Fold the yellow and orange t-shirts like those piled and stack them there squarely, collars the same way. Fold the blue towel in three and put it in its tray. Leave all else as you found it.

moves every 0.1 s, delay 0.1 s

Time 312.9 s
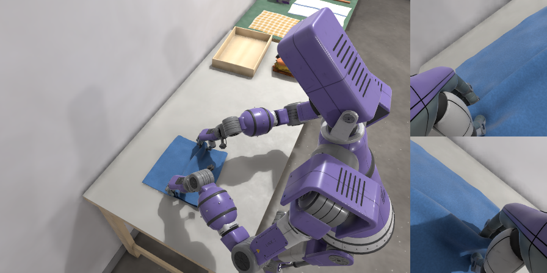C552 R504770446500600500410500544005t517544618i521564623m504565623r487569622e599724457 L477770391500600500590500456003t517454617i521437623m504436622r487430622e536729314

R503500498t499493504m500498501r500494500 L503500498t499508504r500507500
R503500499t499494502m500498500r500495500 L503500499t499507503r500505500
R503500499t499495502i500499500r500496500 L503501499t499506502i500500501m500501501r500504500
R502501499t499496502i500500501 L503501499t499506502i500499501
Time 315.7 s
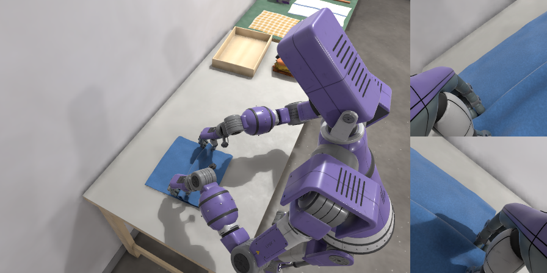C552 R505766445500600500410500544019t515530625i521565625m504564626r487564622e599723457 L478766390500600500590500456021t515471624i521435625m504436625r487436622e535729313

Rt500505500i500495500m500494500r500494500 Lt500496500i500504500m500505500r500506500
Rt500505500i500495500m500494500r500494500 Lt500496500i500504500m500505500r500506500
Rt500506500i500495500m500494500r500494500 Lt500496500i500504500m500505500r500506500
Rt500506500i500495500m500494500r500494500 Lt500496500i500504500m500505500r500506500
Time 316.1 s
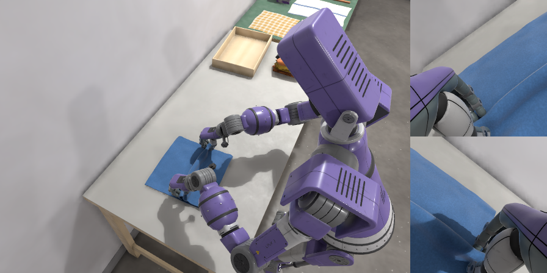C552 R505766445500600500410500544007t515535625i521559626m504556626r487556622e599723457 L478766390500600500590500456011t515467624i521440625m504442626r487444622e535729313

Rt500507499i500494500m500493499r500494500 Lt500495500i500504500m500505500r500506500
Rt500509499i500494500m500492499r500494499 Lt500494499i500505500m500506499r500506500
Rt500505498i500492499m500492498r500494499 Lt499494499i500505500m500506499r500506499
Rt500506498i500491498m501497498 Lt499494500i500505500m500506499
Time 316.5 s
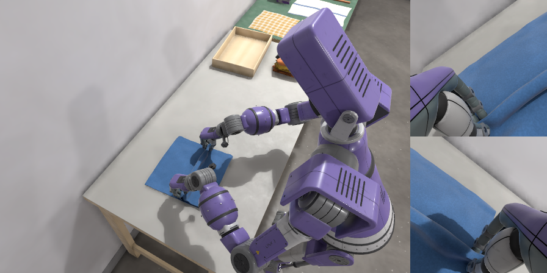C552 R505766445500600500410500544005t515535626i521556627m503553627r487550622e599723457 L478766390500600500590500456004t516463625i521444626m504446626r487450622e535729313

Rt501517495i500490497m501494497 Li500506500m500506500
Rt503536486i498482492m502490494 Lt499498499i500507499m500507499
Rt506549474i497475487m502484492 Li500508498
Rt506551470i498473485m501483490 Lt501475491i499513495m501508495
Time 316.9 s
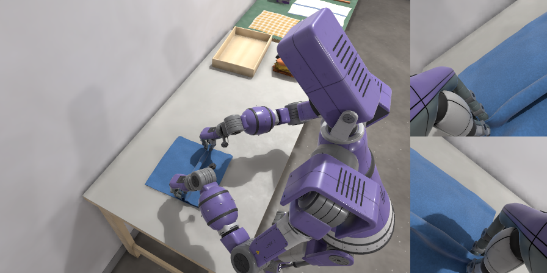C552 R505766445500600500410500544001t515536626i518552626m505552627r487547621e599723457 L478766390500600500590500456002t516466626i521448626m504450627r487453621e535729313

Lt504458481i498520490m501511493
R500498500 L500499499500500501500t506448470i497526485m501514490
R501496500500500501500m502484491 L501497499
R503493499501500502500 L503494499501500502500m502515491
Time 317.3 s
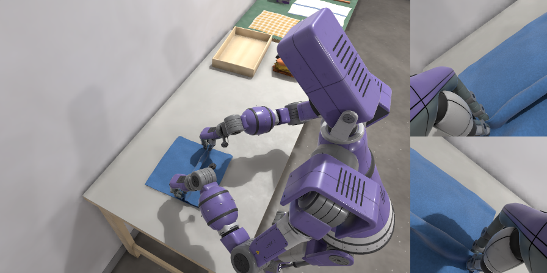C552 R505765445500600500410500544000t518539626i522553626m504550626r487547621e600723458 L478765390499600500590501456000t516462625i521448626m504449626r487453621e536729313

R505491498501500503500 L504491498501500503500
R506490497501500503500 L506489497501500503500
R507490497502500503500i496471484 L507489496501500502500
R508490496 L508490496501500502500
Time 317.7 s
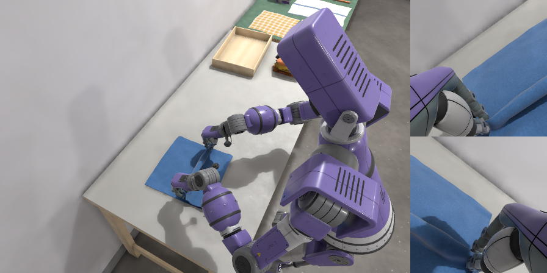C552 R508761444495600502410494544000t518539626i522553626m503548626r487547621e603724458 L481761389495600502590505456000t516461625i521448626m504449627r487453621e537729310

R509490496501500502500 L509490496501500503500
R510490496501500502500e508497505 L510491495501500502500
R511491495501500502500 L511491495501500502500
R511493494501500502500 L511493495501500502500
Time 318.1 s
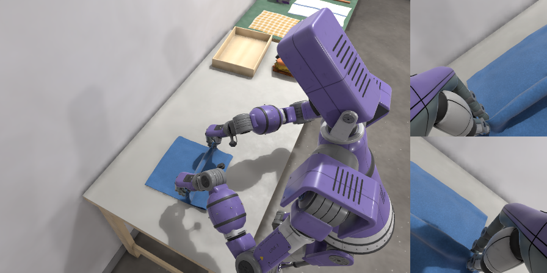C552 R511757442492600504411491544000t518539626i522553626m503548626r487547621e606723460 L484757387492600504589509456000t516461625i521448626m504449627r487453621e540729307

R511495495501500502500 L511495495501500502500
R511494495 L511495494
R512495494501500501500 L512495494501500501500
R511497494501500501500 L512496494501500501500
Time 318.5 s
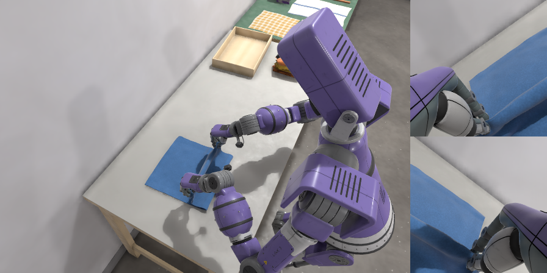C552 R517754439489599505411488544000t518539626i522553626m503548626r487547621e611723460 L490754385489599506589512456000t516461625i521447626m504449627r487453621e543730303

R511498495501500501500 L511497495500500501500
R509498496 L508499496500500501500
R505499497500500501500 L506499498
R503500498 L503500498
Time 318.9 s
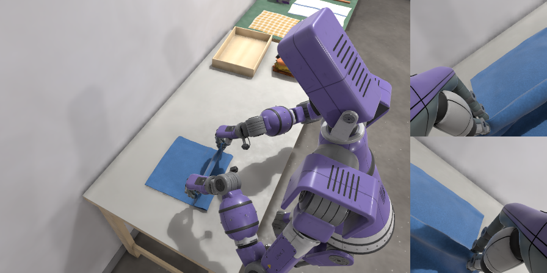C552 R520753438488599506411486544000t518539626i522553626m503548626r487547621e614724460 L493753383488599506589514456000t516461625i521447626m504449627r487453621e545730300

hold
L500500500
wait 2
R500498500500500499500 L500498500
R501495500499500498500 L501495500499500499500
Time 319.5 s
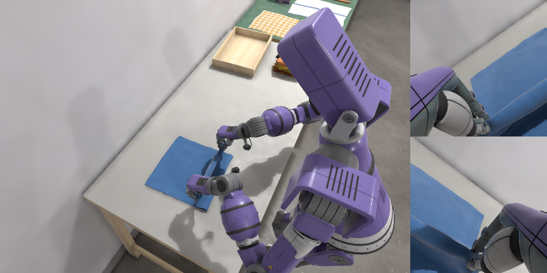C552 R521753437488599506411486544000t518539626i522553626m503548626r487547621e614724460 L494753383488599506589514456000t516461625i521447626m504449627r487453621e546730300

R502492499498500497500 L502492499498500497500
R504490499498500496500 L504490498498500495500
R505488498498500495500 L505488497497500494500
R506487496497500494500 L506487497497500494500
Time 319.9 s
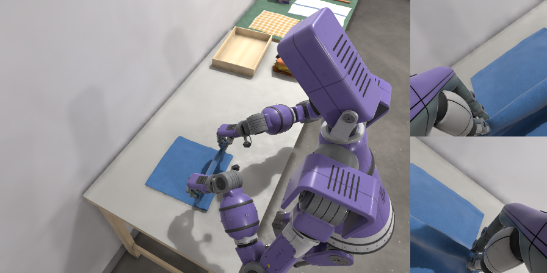C552 R522750437492600504411492544000t518539626i522553626m503548626r487547621e611723461 L495750382493600504589508456000t516461625i521448626m504449627r487453621e543729302

R507489496497500493500 L507489497497500494500
R508490496497500493500i496471485 L509491496497500493500
R510492496497500493500 L510492495496500493500
R512492495497500493500t505548470e493497503 L511492494496500493500e491497504
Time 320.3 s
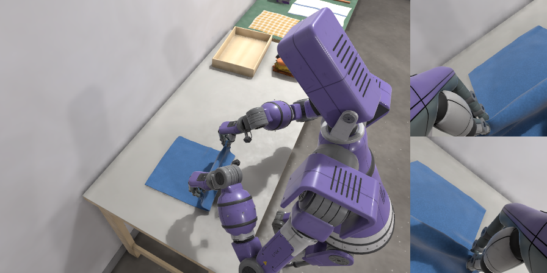C552 R526745434503600498410504544000t518539626i522552626m503548626r487547621e608722461 L499745380504600498590496456000t516461625i521448626m504449627r487453621e540729305

R512494494496500493500t505549470e494497503 L512494494496500493500
R512496494496500492500 L512495494496500493500
R512498494497500493500 L512498494497500493500
R512500494497500494500i496471484 L512501494497500493500
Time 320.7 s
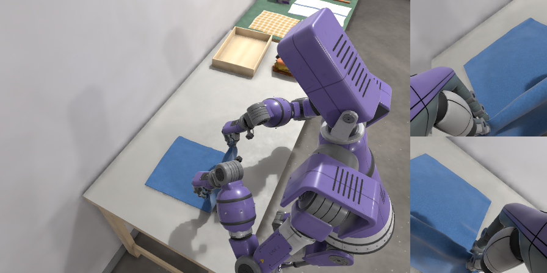C552 R531743432513599494411514544000t518539626i522552626m503548625r487547621e606722462 L504743377512599494589486456000t517461625i521448626m504449626r487453621e538728306

R512504494498500494500 L512504495498500494500
R510505495498500495500 L510505495498500496500
R508505496498500496500 L508505496498500497500
R506504498 L506504497498500497500
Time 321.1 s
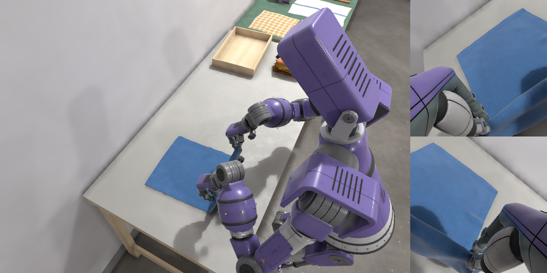C552 R536744429520597490413522543000t518539626i522552626m503548625r487547621e607722461 L509744375520598490588478457000t517461625i521448626m505449626r487453621e539729306

R503503499499500499500
L501501500
hold
hold
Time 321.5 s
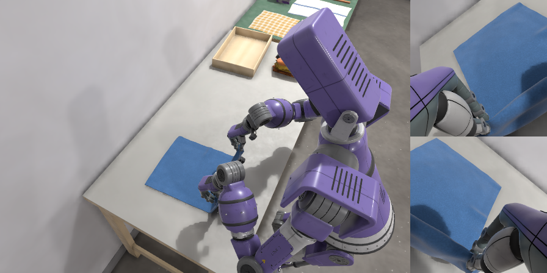C552 R538745429521597489413524543000t518539626i522552626m503548625r487547621e607723461 L511745374522597489587476457000t517462625i521448626m505449626r487453621e540729306

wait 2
R499502500501500501500 L499502500501500501500
R498504501502500503500 L498504501502500503500
R497506502502500505500 L497507501502500505500
R496508502503500506500 L496508502503500506500
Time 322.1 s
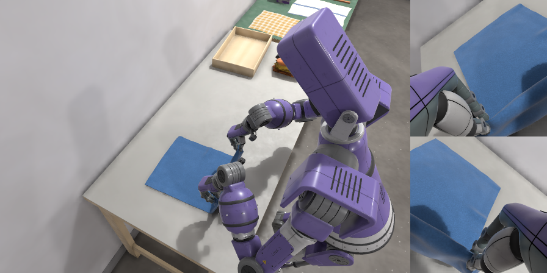C552 R537746429519598491412521544000t518539626i522552626m503548625r487547621e609723461 L510746375519598491588479457000t517461625i521448626m504449626r487453621e541729304

R495510503504500508500 L494509503504500508500
R493510503504500509500 L493510503504500509500
R493510503505500510500 L493510503505500510500
R492510504505500511500 L492510503506500511500
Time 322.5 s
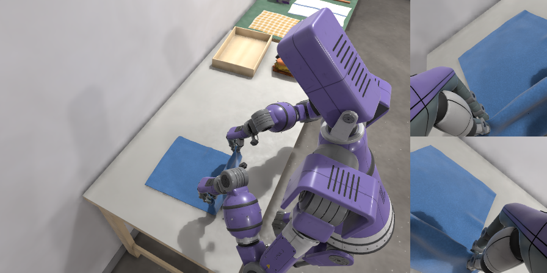C552 R534750431507600496411508544000t518539626i522553626m503548626r487547621e614723460 L507750376507600496589492456000t517461625i521448626m504449626r487453621e545729299

R493509504505500511500 L492510504506500511500
R492508504505500511500 L492509504505500511500
R491509504505500511500 L492508504505500511500
R491509505506500512500 L491509504506500512500
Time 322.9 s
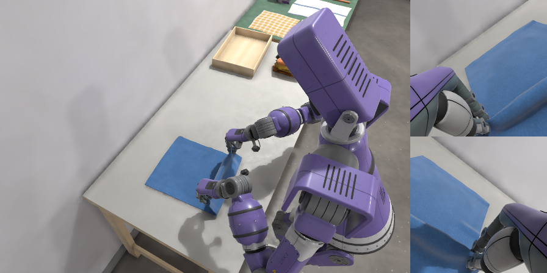C552 R530754433491600504411490544000t518539626i522553626m503548626r487547621e620724459 L503754378491599504589510456000t517461625i521448626m504449627r487453621e551730295

R491508505506500512500 L491509504506500512500
R491508504505500512500 L491508504506500512500m501517490
R491508504506500512500 L491507505506500512500
R491508505506500513500e509502495 L491507505506500512500
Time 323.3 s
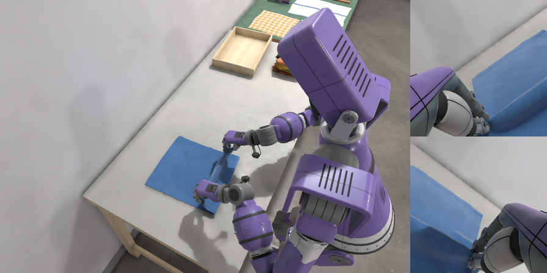C552 R525758435474596513414471542000t518540625i522553626m503548626r487547621e625725457 L498758380474596513586529458000t516461625i521448626m504449627r487453621e557730292

R491508504506500513500t504548471e508502495 L491508504506500512500
R491507504506500512500 L491508504506500512500
R491508504506500512500 L491508504506500512500e515504503
R491509505505500512500 L491509504506500512500e515505506
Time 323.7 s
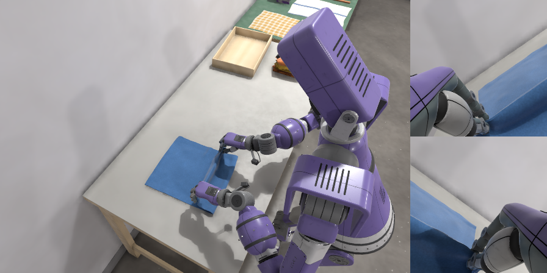C552 R520761438455587522422450538000t518540625i522554627m503548626r487547621e627727454 L493761383456587522578550461000t516461625i521448626m503449627r487453621e563731293

R491510505505500511500 L490509505506499512500t506453471e516506510
R491510505505500510500 L491511504505499510500e516507512
R496511502503500507500 L496511502503500507500
R502510499502500504500 L501510499502500504500
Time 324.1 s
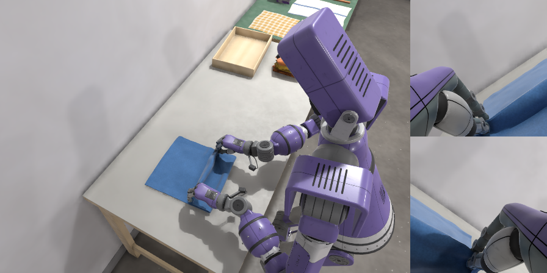C552 R516765440445578528430438535000t518540625i522554627m503548626r487547621e628729450 L489765385444579527571562465000t516460625i521447626m503448627r487453621e569734297

R506506497500500500500 L505506497500500500500
R508503497498500496500 L508503496498500497500
R507501497498500496500 L507501496498500496500
R505500497498500497500 L506500498498500496500
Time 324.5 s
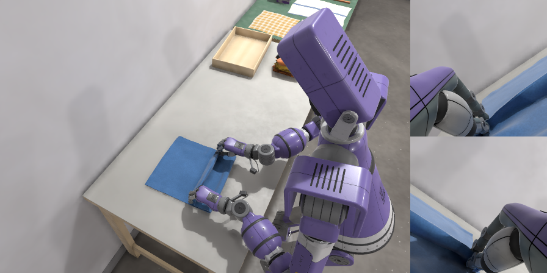C552 R519767438445579527429439535000t518540625i522554627m503548626r487547621e630729449 L492767384445579527571561465000t516460625i521447626m503448627r487453621e571733296

R503500498499500498500
hold
hold
hold
hold
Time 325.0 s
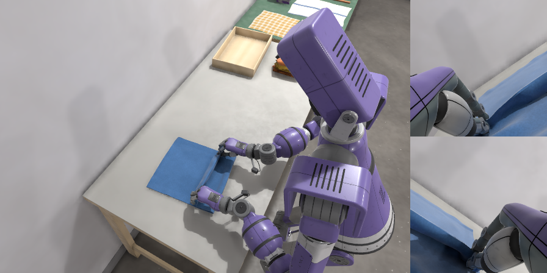C552 R520767438447581526427441536000t518540625i522554627m503548626r487547621e630729449 L493767383447581526573559464000t516460625i521447626m503448627r487453621e570733295

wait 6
Rt504545473i496471485m502487492r500502501 Lt505456474i497527486m502515491r500498501
R500499501t501526487i498487494m501499496r499510502 L500499500t502474487i499512494m501503495r499490502
R500498501t498495498i499509500m501514501r499518501 L500498500t500504498i500491499m501486500r499482502
R500498500t497480500i499518500m500522500r500526501 L500498500t499519499i499481500m501483499r500474501
R500498500t497477499i499520498m501521499r501518500 L500498500t498522500i498480499m501483499r501482499
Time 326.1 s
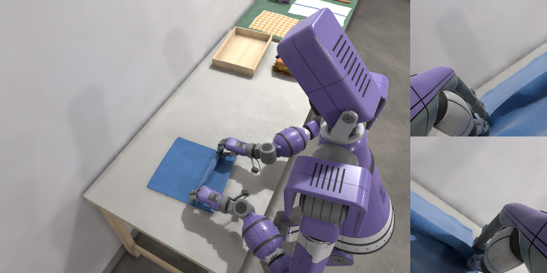C552 R520766438447581526427441536020t516531625i521567627m504565626r487569623e630729450 L493766383447581526573559464020t516469624i521434626m504434626r487431623e570733295

R500497500i499513498m500515499r501509499 L500497500t499518500i499486499m500488498r501491498
R500497500i500503498m500505499 L500497500t499509500i500496499m500494499
R500498500i500498500 L500497500t500506500m500498500
R500497500m500499500 L500497500t500504501
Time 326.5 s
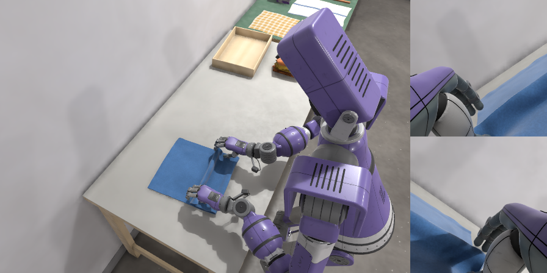C552 R520765438447581526427441536039t515520623i521574625m504574625r487573622e630728450 L493765383447581526573559464039t515480624i521426625m504426625r487427621e570733295

R500497500t500501500i500501500r500499500 L500497500m500501501
R500497500t501512499i500496500m500498500r500497500 L500498500
Rt502523496i500491498m500495499 L500498500
R500498500t500501501i500499500m500499500r500499500 L500498500t500499500
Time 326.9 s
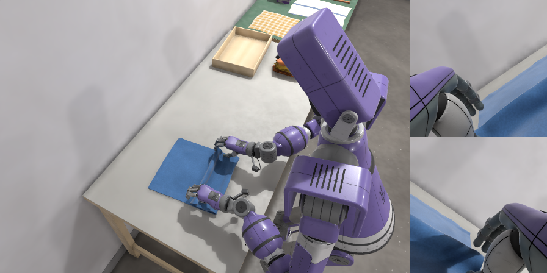C552 R520764438447581526427441536026t516530622i521570625m504572625r487571622e630728450 L493764383447581526573559464041t515483624i521426625m504427626r487427621e570733294

Rt499491502i500503501m500501501r500503500 Lt500498500
Lt500497500
hold
Ri500501500
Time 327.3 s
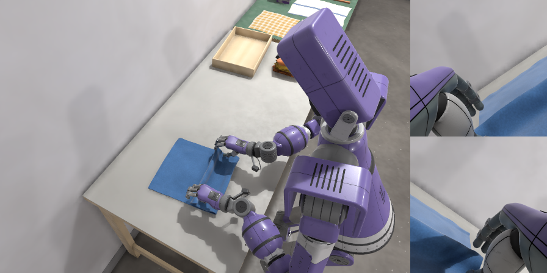C552 R520764438447581526427441536037t515521624i521573626m504573626r487574622e630728450 L493764383447581526573559464038t515480624i521426625m504427626r487427621e569733294

hold
Rt500498500i500502500m500502500r500501500 L500499500
R500498499t500493500i500507500m500507500r500507500 L500494499500500499500
R500495498500499500500t500493500m500507500 L500488499499500498500
R500493497500497500500 L500482500498500496500
R500493496500496500500 L500479501497500495500
